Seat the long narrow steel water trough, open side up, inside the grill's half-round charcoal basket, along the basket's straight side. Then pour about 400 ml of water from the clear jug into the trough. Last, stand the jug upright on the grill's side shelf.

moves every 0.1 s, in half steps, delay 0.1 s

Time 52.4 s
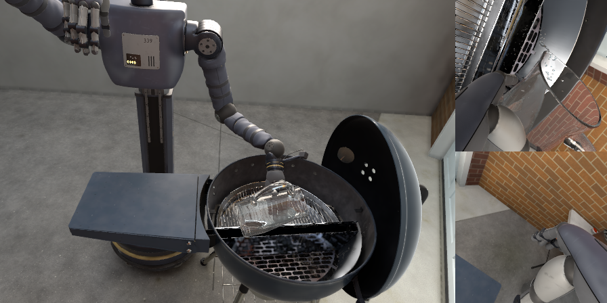C537 R434558422500600500505500400096t515488623i521606624m504606625r487607622l472604602e354532458 L559678421481492402471405514096t505508622i522393623m504391625r488388619l473395601e511662536

hold
L498490502500500500500
L496484501501500496500
L494476501501500490500
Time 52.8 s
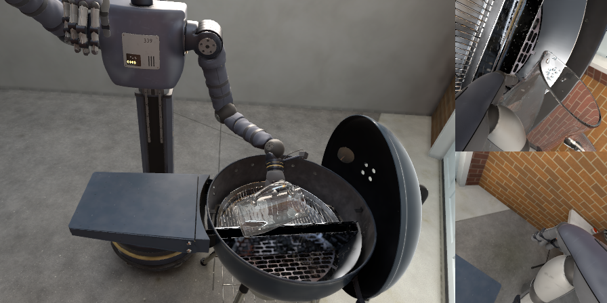C537 R434558422500600500505500400096t515488623i521606624m504606625r487607622l472604602e354532458 L559678421481493402468406513096t505508622i522393623m504390625r488388619l473395601e511662536

L494470501502500484500
L494466501503500478500
L494464501503500476500
L496466501503500478500t504460500i498529505
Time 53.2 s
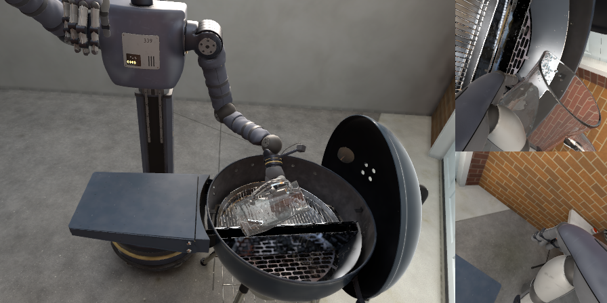C537 R434558422500600500505500400096t515488623i521606624m504606625r487607622l472604602e354532458 L558673421480499402453412510096t504508622i522393623m504390625r488388619l473395601e510662537

L498468502503500478500
L500466502501500476500
L500462502502500472500
L502460502504498470500
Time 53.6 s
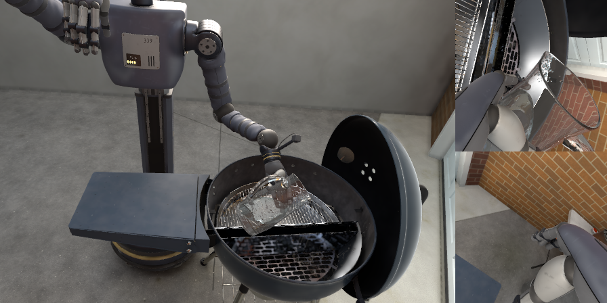C537 R434558422500600500505500400096t515488623i521606624m504606625r487607622l472604602e354532458 L558667421481507402435424508096t503508622i521393623m503391625r488388619l473394601e509662537

L502458502504498470500e502500500
L506456503504500470500t507460501
L508456503504500470500
L508454503504500470500
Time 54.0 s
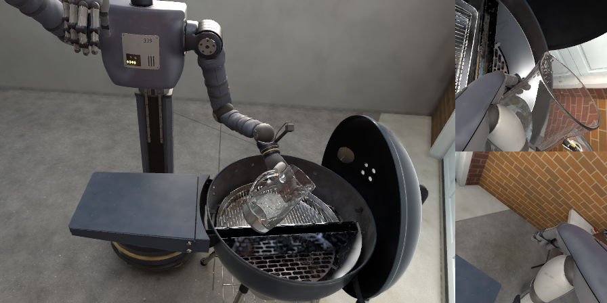C537 R434558422500600500505500400096t515488623i521606624m504606625r487607622l472604602e354532458 L560660421485516402418443504096t502508622i521394623m503391625r487388620l473394601e510662537

L508456503504500472500
L510464503503500474500
L510472503501500476500t508459501m501520501l501505503
L509478505501500478500
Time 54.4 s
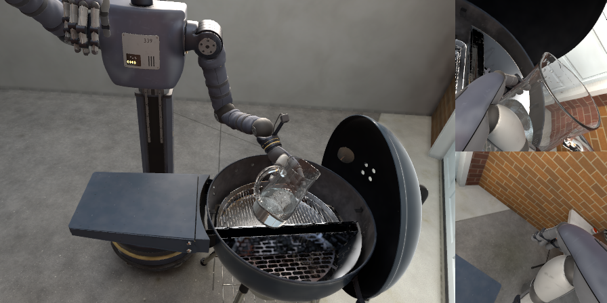C537 R434558422500600500505500400096t515488623i521606624m504606625r487607622l472604602e354532458 L562653421489523403407464502096t503509622i521394623m503391625r487389620l473395602e511662536

L509480505503500478500
L509482505503500478500
L509482505503500478500
L509484505503500480500
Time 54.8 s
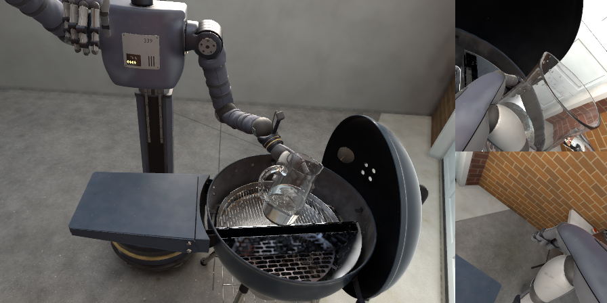C537 R434558422500600500505500400096t515488623i521606624m504606625r487607622l472604602e354532458 L565651422493527404402481501096t504509622i520394623m503392625r487389620l473395602e512662537

L507484505502500482500e505498505
L503486504e504498503
L500490502e502500500
L498490502498500500500e502500500
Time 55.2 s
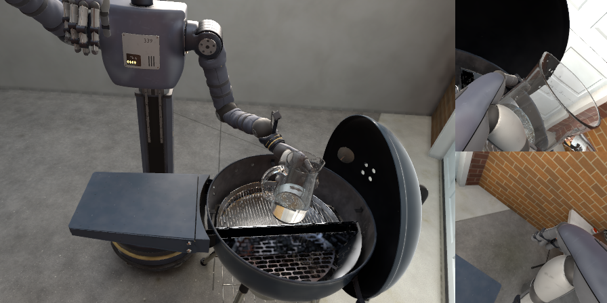C537 R434558422500600500505500400096t515488623i521606624m504606625r487607622l472604602e354531458 L567649422496529404400491501096t504509622i520394623m502392625r487389620l472395602e512661537

Le502500502
L497492504500500498500i500527505r501511503l501503502
hold
hold
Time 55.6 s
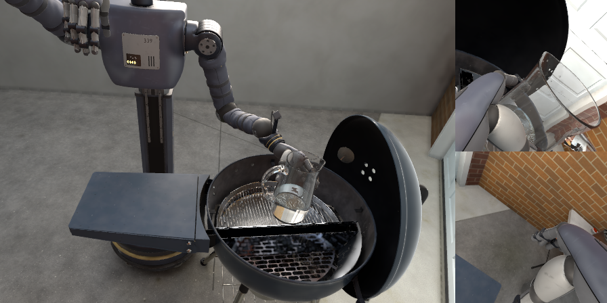C537 R434558422500600500505500400096t515488623i521606624m504606625r487607622l472604602e354532458 L567649422497529404400492501096t504509622i520394623m502392625r487389620l472395602e512661537

hold
L483492504498502498500
L469492504498506498500t505459501r500511503
L451492504500510500500e497498520
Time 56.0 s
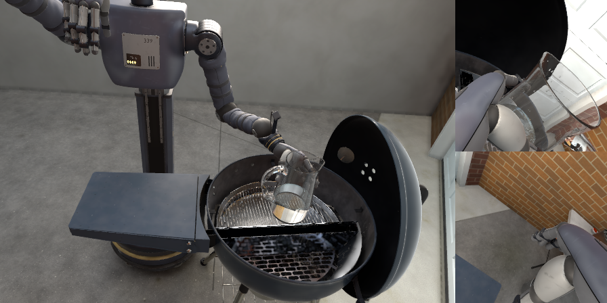C537 R434558422500600500505500400096t515488623i521606624m504606625r487607622l472604602e354532458 L565649422496529404400493502096t504509622i520394623m502392625r487389620l472395602e511662538

L437492504500514500500e499496526
L421494506500518500500e492496529
L408494506500522502500e490496531
L400492505500524502500e490496531
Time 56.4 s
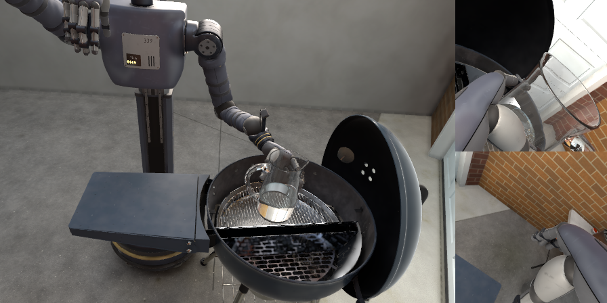C537 R434558422500600500505500400096t515488623i521606624m504606625r487607622l472604602e354532458 L550649422485530406401493514096t504509622i520394623m502392625r487389620l472395602e509661544

L399490505498524502500e490496527
L399492505498524500500e493496525
L400494505500524500500e493496521
L400492505500524502500e494496515
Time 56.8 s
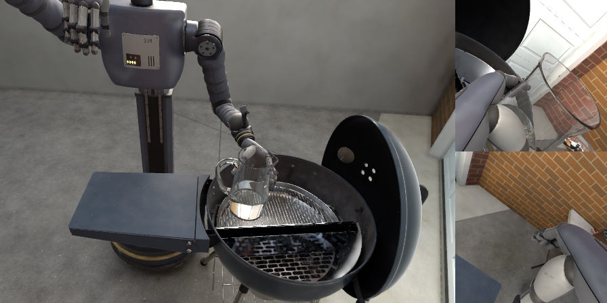C537 R433558422500600500505500400096t515488623i521606624m504606625r487607622l472604602e354532458 L527649422468529410405493532096t504509622i520394624m502392625r487389620l472395602e506660549

L400492505500524502500e494498511
L400492505500524500500t505458501e495498507
L400494505500524500500e496500503
L399494505498524502500e500500500
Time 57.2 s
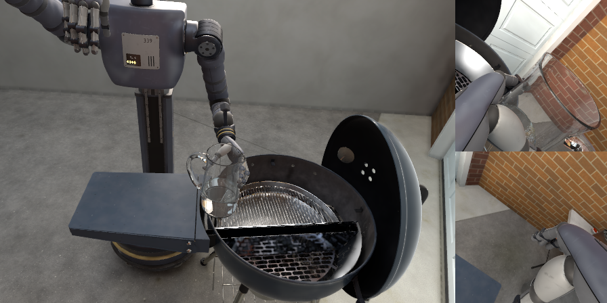C537 R433558422500600500505500400096t515488623i521606624m504606625r487607622l472604602e354531458 L504649423452529417413493548096t503510622i520394624m502392625r487389620l473395602e504660551

L399494505500524502500e513500494
L400494505500524502500e518500486
L403494503500522502500e508504483
L403494503500522500500e497508477
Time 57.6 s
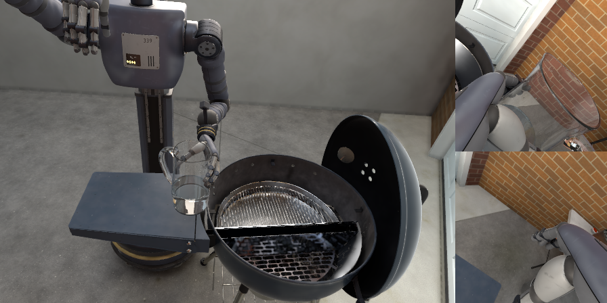C537 R433558422500600500505500400096t515488623i521606624m504606625r487607622l472604602e354532458 L481649423438529427423492563096t503510622i520394624m502392625r487389620l472395602e505661549

L401492503498524500500
L399494503500524502500
L401492503500524502500e507508459
L401494503500524502500e514506453
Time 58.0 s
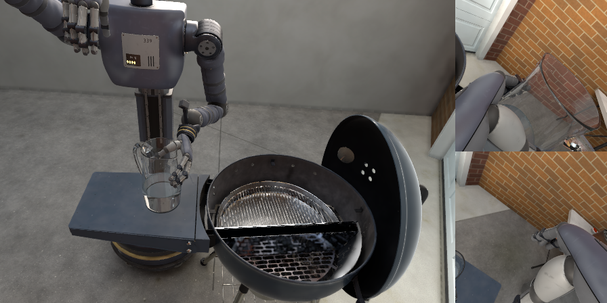C537 R433558422500600500505500400096t515488623i521606624m504606625r487607622l472604602e354532458 L458649424426528439435492575096t503510622i520394624m502392625r487389620l473395602e503663542

L403494503500524500500e500508452
L405494504500524500500e503508444
L409496502500522502500e501506444
L423504502500518502500e498504453
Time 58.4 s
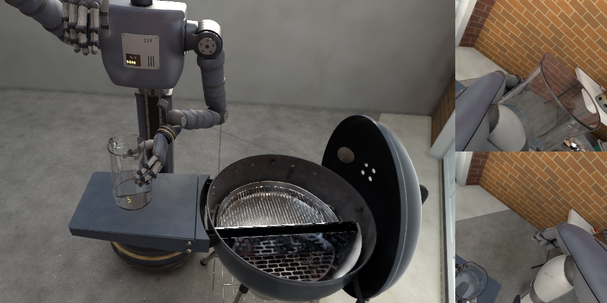C537 R433558422500600500505500400096t515488623i521606624m504606625r487607622l472604602e354532458 L436649424416528453449492586096t503510622i520394624m502392625r487389620l473395602e503665531

L443512503500514500500i501527504l500503502e507500461
L471524502e511498479
L494530501e506498501
L502526502
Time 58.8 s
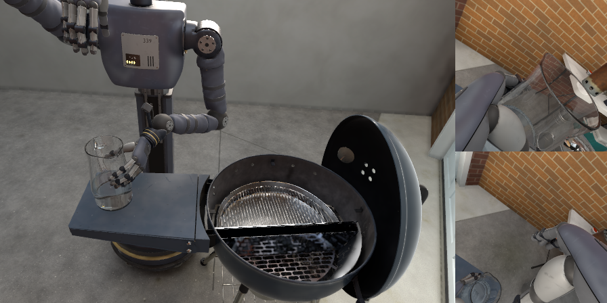C537 R433558422500600500505500400096t515488623i521606624m504606625r487607622l472604602e354532458 L425654424413528460457492590096t503510622i521395624m502392625r487389620l472395602e503665527

L502518502t507457501i500525504l500502501
L500512502
L502508502
Lm502520501r500510503l500503502
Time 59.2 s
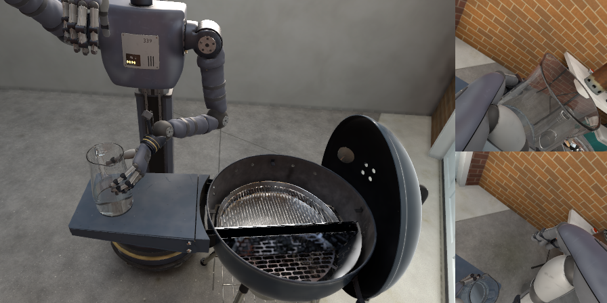C537 R433558422500600500505500400096t515488623i521606624m504606625r487607622l472604602e354532458 L425660424413528460456492590096t503510622i521395624m502392625r487389620l472395602e503665529

L502498502
hold
hold
L500500502t504466503i500519504m501515501r500508502l500501501
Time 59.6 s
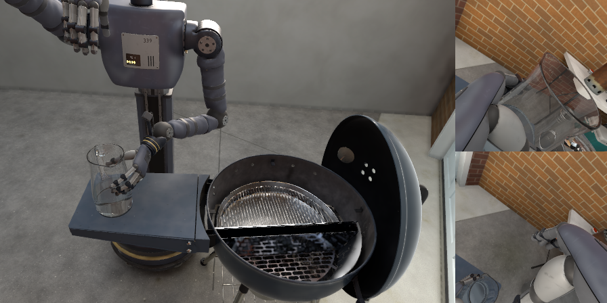C537 R433558422500600500505500400096t515488623i521606624m504606625r487607622l472604602e354532458 L425660424413528460456492590096t504510622i521395624m503392625r487389620l472395602e503665529

L500498502t501489503i500506502m500505501r500503501
Lt500501500i500499500m500499500r500499500l500499500
L502496502t500501500i500498499m500498499r500498499l499496497
L511494506t501501500i500497498m500496498r500496498l500496497
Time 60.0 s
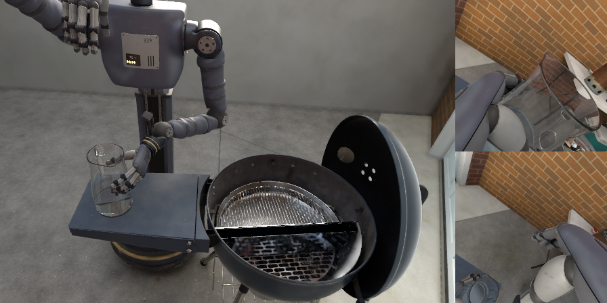C537 R433558422500600500505500400096t515488623i521606624m504606625r487607622l472604602e354532458 L425660424413528460456492590096t503513621i521393623m503391625r487388620l472395602e503665529

L521494511t501502500i500497498m500496497r500495497l500496497
L532494514t504510496i500487491m501489492r500493494l500491493
L542490518t507516492i500481486m501485488r500486488l498486488
L546486520t506516490r500490492
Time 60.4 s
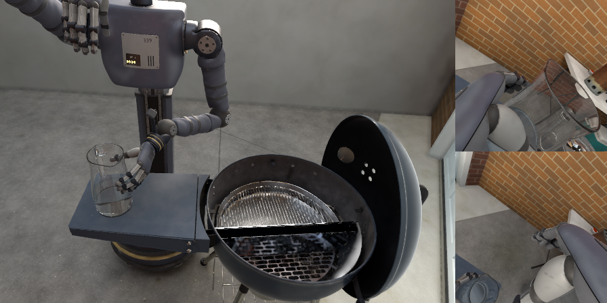C537 R433558422500600500505500400096t515488623i521606624m504606625r487607622l472604602e354532458 L431658427413528460456492590096t506520619i521384617m503382619r487382615l472386595e509663531

L548484522t508510492i500493495m501494495r500494495
L551476523t509505496i500500501e563476512
L553466523t504502499e569472511
L550464521t500500499i500501501e559472512
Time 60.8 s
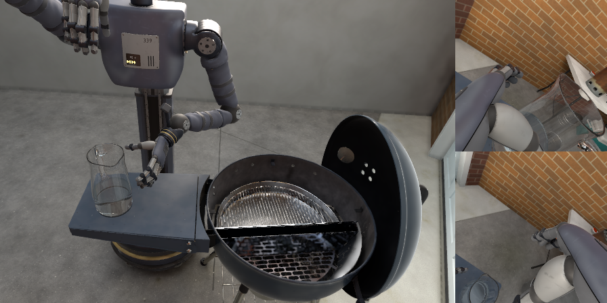C537 R433558422500600500505500400096t515488623i521606624m504606625r487607622l472604602e354532458 L442653432413528460456492590096t517533612i521373610m504374611r487373608l471379588e522658535

L542464518t497499499e549474510
L530470514t499500499e537478507
L521480509e526484505
L509490505e512492504
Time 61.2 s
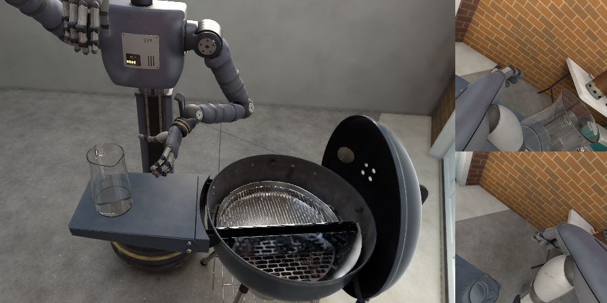C537 R433558422500600500505500400096t515488623i521606624m504606625r487607622l472604602e354532458 L450646436413528460456492590096t515533610i521374610m504374611r487373608l471379588e531653537

Le504498501
L500500500
hold
hold
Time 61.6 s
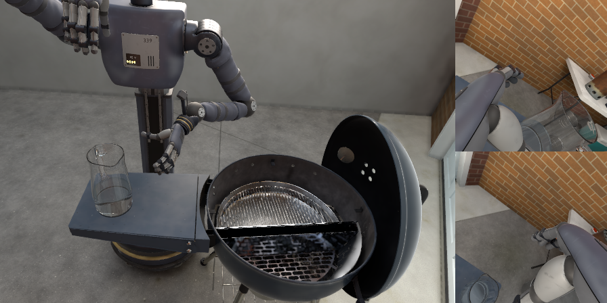C537 R433558422500600500505500400096t515488623i521606624m504606625r487607622l472604602e354532458 L451645436413528460456492590096t515533610i521374610m504374611r487373608l471379588e531653537

hold
L502502498
hold
L502502498
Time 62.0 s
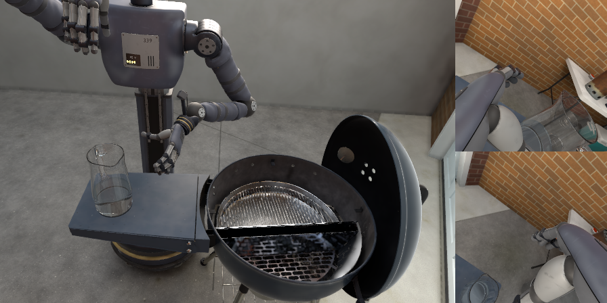C537 R433558422500600500505500400096t515488623i521606624m504606625r487607622l472604602e354532458 L451645436413528460456492590096t515533610i521374610m504374611r487373608l471379588e532653537

hold
hold
hold
hold
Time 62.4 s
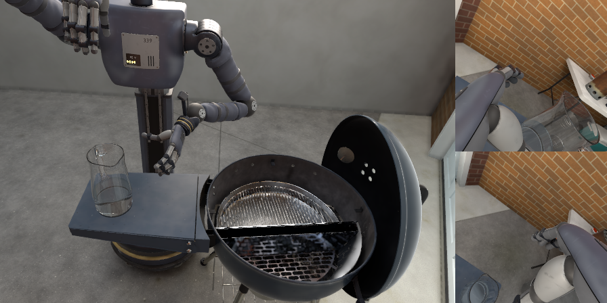C537 R433558422500600500505500400096t515488623i521606624m504606625r487607622l472604602e354532458 L451645436413528460456492590096t515533610i521374610m504374611r487373608l471379588e532652537

hold
hold
hold
hold
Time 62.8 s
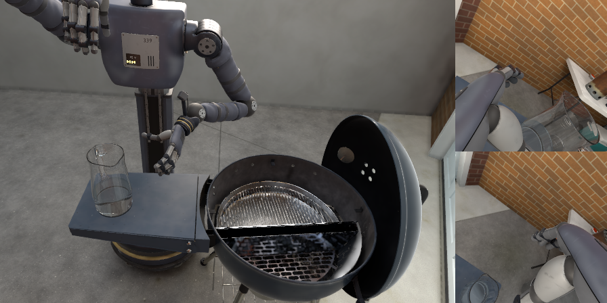C537 R433558422500600500505500400096t515488623i521606624m504606625r487607622l472604602e354532458 L451645436413528460456492590096t515533610i521374610m504374611r487373608l471379588e532652537

hold
hold
hold
hold
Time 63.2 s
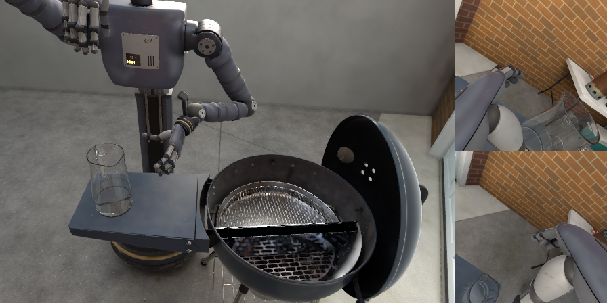C537 R433558422500600500505500400096t515488623i521606624m504606625r487607622l472604602e354532458 L451645436413528460456492590096t515533610i521374610m504374611r487373608l471379588e532652537

hold
hold
hold
hold
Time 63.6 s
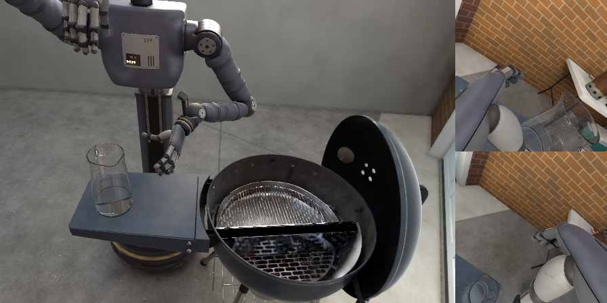C537 R433558422500600500505500400096t515488623i521606624m504606625r487607622l472604602e354532458 L451645436413528460456492590096t515533610i521374610m504374611r487373608l471379588e532652537

done
